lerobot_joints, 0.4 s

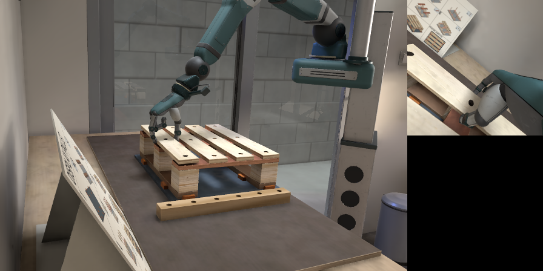R joints -53 61 86 -4 8, 433 536 133, -7 5 -100, 68 73 -1, 35, tips 16 9 124, 15 74 125, 7 45 63. Torso joints 805. Base. Camera -112 1488 414, 39 -89 -24, -91 -41 5
{"j1.pos": -53.4, "j2.pos": 61.2, "j3.pos": 86.2, "j4.pos": -4.0, "j5.pos": 7.9, "grip.pos": 37, "thumb_x.pos": 15.8, "thumb_y.pos": 9.0, "thumb_z.pos": 124.5, "index_x.pos": 15.3, "index_y.pos": 73.7, "index_z.pos": 125.2, "middle_x.pos": 6.7, "middle_y.pos": 44.9, "middle_z.pos": 62.6, "t1.pos": 804.6, "forward.pos": 0.0, "left.pos": 0.0, "turn_left.pos": 0.0}

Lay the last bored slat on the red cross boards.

{"j1.pos": -53.4, "j2.pos": 62.1, "j3.pos": 85.8, "j4.pos": -4.5, "j5.pos": 7.8, "grip.pos": 20, "thumb_x.pos": 17.7, "thumb_y.pos": 24.0, "thumb_z.pos": 123.4, "index_x.pos": 16.4, "index_y.pos": 60.2, "index_z.pos": 123.2, "middle_x.pos": 6.7, "middle_y.pos": 44.9, "middle_z.pos": 62.6, "t1.pos": 804.7, "forward.pos": 0.0, "left.pos": 0.0, "turn_left.pos": 0.0}
